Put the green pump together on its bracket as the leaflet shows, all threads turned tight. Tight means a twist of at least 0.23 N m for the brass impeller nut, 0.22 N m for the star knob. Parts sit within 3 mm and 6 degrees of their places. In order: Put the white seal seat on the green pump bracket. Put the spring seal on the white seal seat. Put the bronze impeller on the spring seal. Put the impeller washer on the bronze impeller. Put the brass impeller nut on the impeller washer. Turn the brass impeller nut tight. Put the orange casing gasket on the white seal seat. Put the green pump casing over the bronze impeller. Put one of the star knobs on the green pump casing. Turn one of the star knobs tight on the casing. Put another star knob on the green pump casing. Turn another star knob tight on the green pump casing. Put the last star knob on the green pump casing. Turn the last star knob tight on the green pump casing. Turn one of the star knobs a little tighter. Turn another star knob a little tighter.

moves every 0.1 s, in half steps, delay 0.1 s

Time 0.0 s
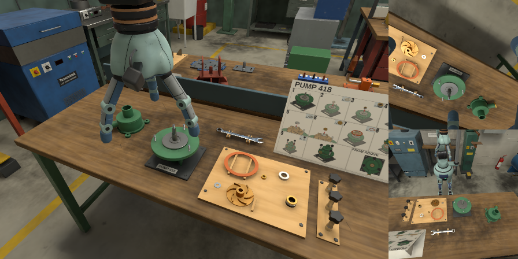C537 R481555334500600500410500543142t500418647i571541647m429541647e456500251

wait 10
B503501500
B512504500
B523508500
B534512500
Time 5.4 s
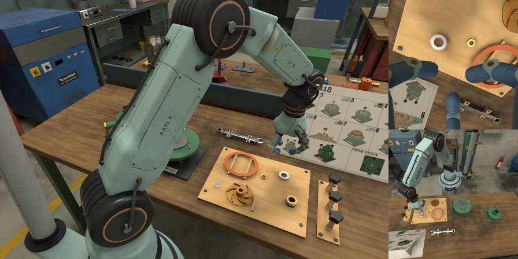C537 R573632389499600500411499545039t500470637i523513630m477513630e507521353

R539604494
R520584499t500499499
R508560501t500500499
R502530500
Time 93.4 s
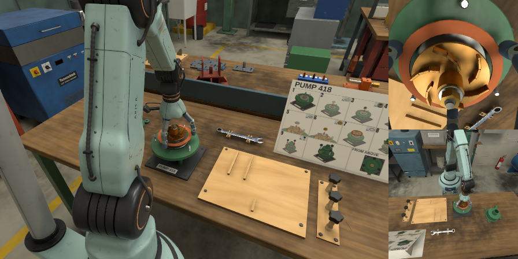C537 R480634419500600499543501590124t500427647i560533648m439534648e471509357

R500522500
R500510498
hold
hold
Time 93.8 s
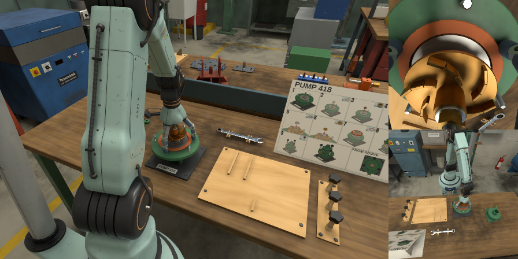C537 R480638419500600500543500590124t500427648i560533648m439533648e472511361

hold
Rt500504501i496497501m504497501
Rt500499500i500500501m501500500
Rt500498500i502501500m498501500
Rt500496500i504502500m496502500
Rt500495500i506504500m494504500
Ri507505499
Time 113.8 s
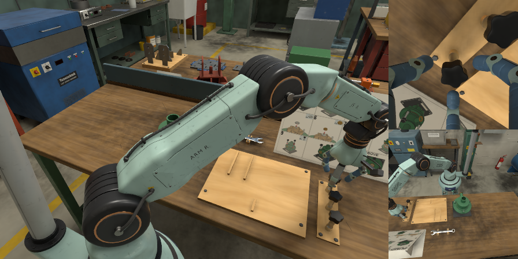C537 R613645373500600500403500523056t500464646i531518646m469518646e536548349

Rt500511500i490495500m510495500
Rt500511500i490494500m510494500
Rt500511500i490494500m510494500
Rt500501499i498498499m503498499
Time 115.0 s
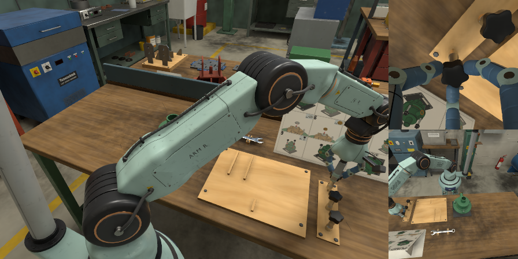C537 R613640374500600500403500522028t500478645i520511646m481510645e535546349

R423458538500482500500
R403462547500476500500
R394466552500472500500
R392468554500472500500
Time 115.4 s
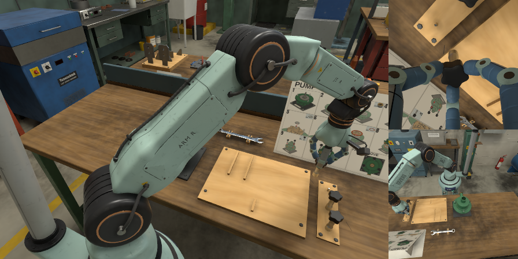C537 R598631381500600501400500509028t500478645i520511646m481510645e523533351

R392468554500470502500
R392466554500468502500
R392466554500466502500m515494493
R394468552500466502500
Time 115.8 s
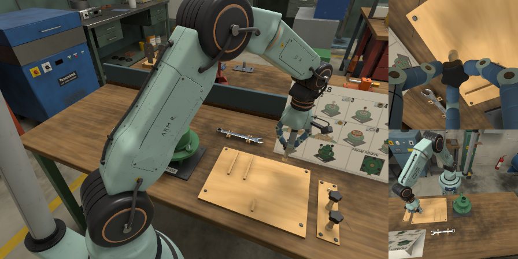C537 R574624393501600501401501486028t500478645i520511646m481510645e507520354

R392468554500464502500
R394468552500466502500
R392466554500464502500
R390466555500464500500
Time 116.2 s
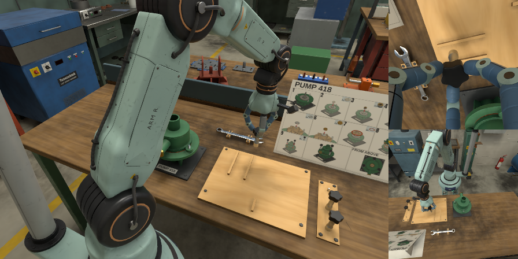C537 R554618403500600500407500463028t500478645i520511646m481511645e492513353

R392466556500464500500
R394468552500466502500
R394468554502468502500
R396468554502468502500
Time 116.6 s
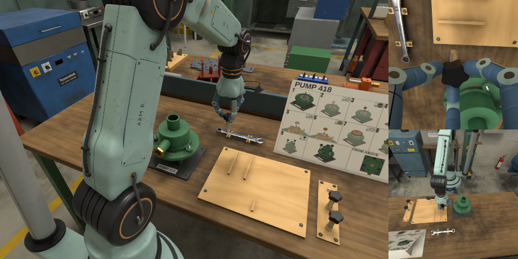C537 R526609416501600500423501437028t500478645i520511646m481511645e481509352

R394468554500468502500
R394470554500470502500
R396478552500474502500
R414506545500476502500
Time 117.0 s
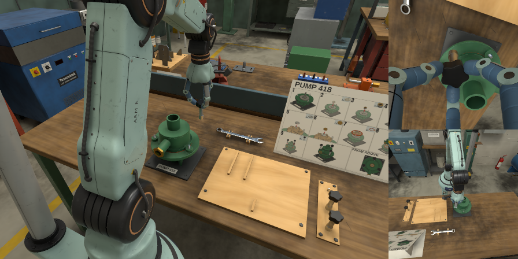C537 R505603427501600500438500422028t500478645i520511646m481511645e474508352

R431538536502480502500
R460554522502486502500
R486550510500492502500i484490491m515495493
R498530502
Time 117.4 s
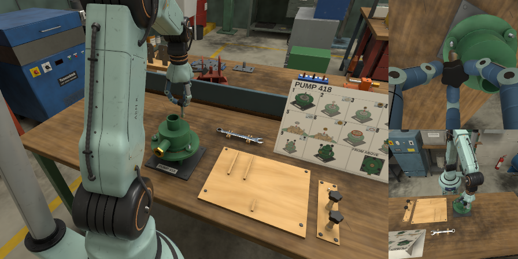C537 R487608436500600500453500412028t500478645i520511646m481511645e472510358

R500510500
R500500500502500500500
hold
R502500500
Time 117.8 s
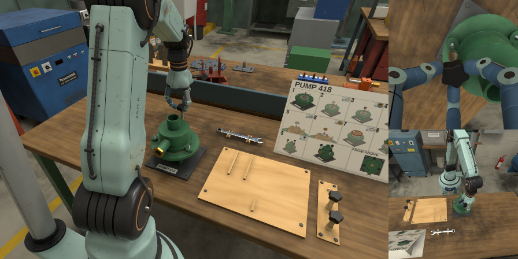C537 R487612436500600500454500411028t500478645i520511646m482511645e472511359

R502504500
R502508502498500500500
R504510503
R504510503498500498500
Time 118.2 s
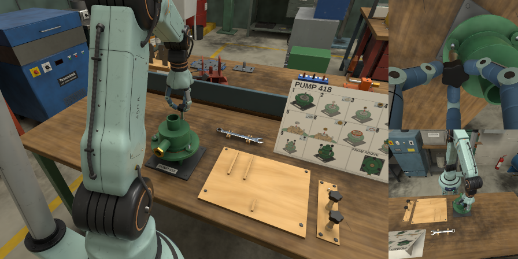C537 R487613436500600500454500411028t500478645i520511646m482511645e472511360

R504510503498500498500
R502510502
R502510502498500500500
R502510502i482491491
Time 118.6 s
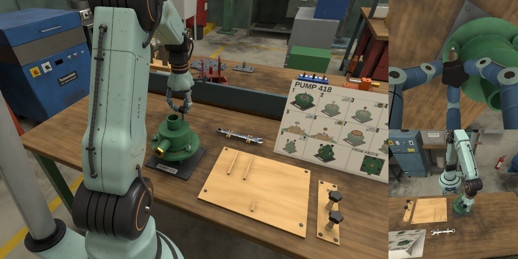C537 R488616437501600499454499411028t500478645i520511646m482511645e473512362

R502510500
R500510500
R500512500
R500512500
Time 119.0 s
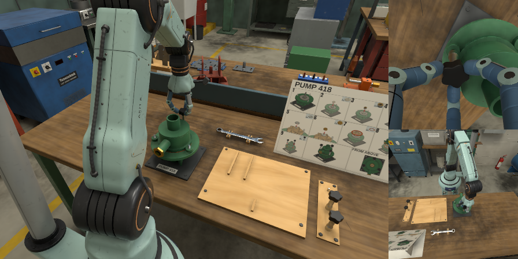C537 R488618437501600498454498411028t500478645i520512646m481511645e473513363

R500510500
hold
hold
R500504500500516500500
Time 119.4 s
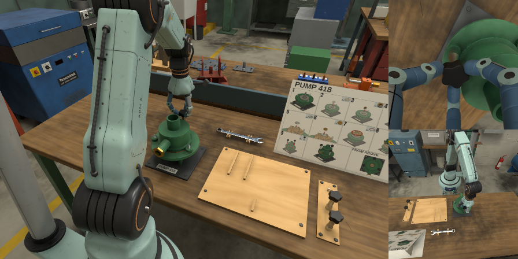C537 R488620437501600498454499411028t500478645i520512646m481512645e473513364

R500504500500536500500
R502504500500568500500
R502504500500598500500
R502504500500612500500
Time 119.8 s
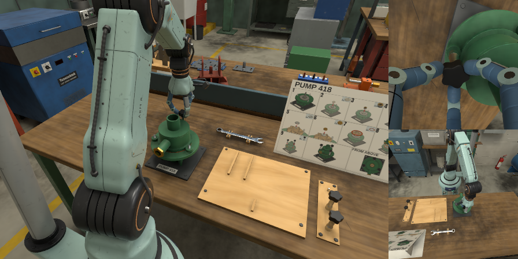C537 R488620437500600498431499427028t500478645i520511646m482512645e473513364

R504504501500616502500
R502504498500616502500m514493494
R502504498500612500500t501510497i482491491
R502504498500614500500
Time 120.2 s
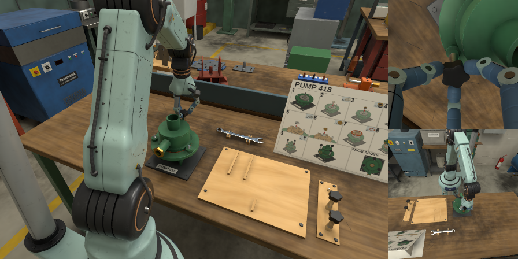C537 R489620437498600498400498493028t500478645i520511646m482512645e474513364

R502504498500614500500
R502504498500612502500
R500504498500614502500
R500504498500614500500
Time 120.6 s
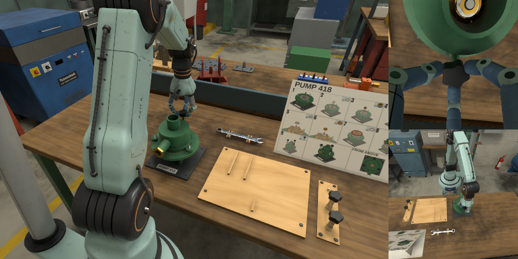C537 R489620437498600500437498578028t500479646i521512646m482512645e474513363

R500504498500616500500
R500504500502614500500
R500504500502614500500
R498504500500614502500t501510496i481492491m513493494
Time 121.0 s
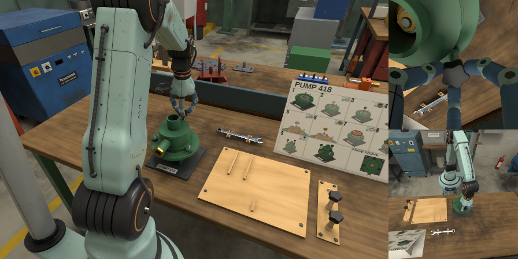C537 R489620436499600502518498598028t500478646i521511646m482512645e474512362

R498504500500614502500
R500504500500614500500t501510496i480492490
R500504500500614500500
R500504502500612500500
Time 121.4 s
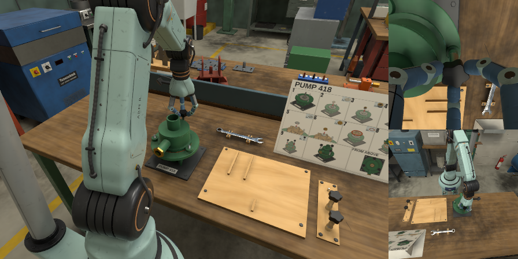C537 R488620436500600503581499559028t500478646i520511646m482511645e473512361

R500504502500614500500
R500504502500614500500
R500504502500616500500
R500504502500614500500
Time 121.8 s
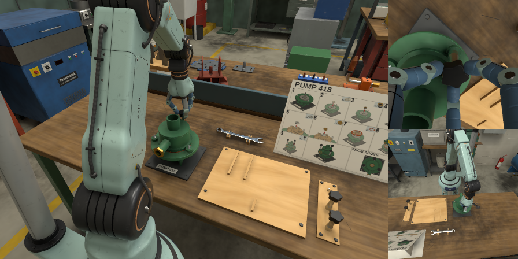C537 R488620436502600501595499468028t500478646i520512646m481511645e473512362

R500504502500616500500
R502504502500616500500
R502504502500606500500
R502504500500564500500
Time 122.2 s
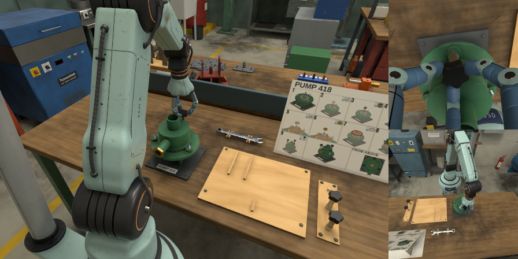C537 R488620437502600499536499407028t500478646i520512646m481511645e473513363

R500504500500524500500
hold
hold
R502490498t501507497i486493494m510496496
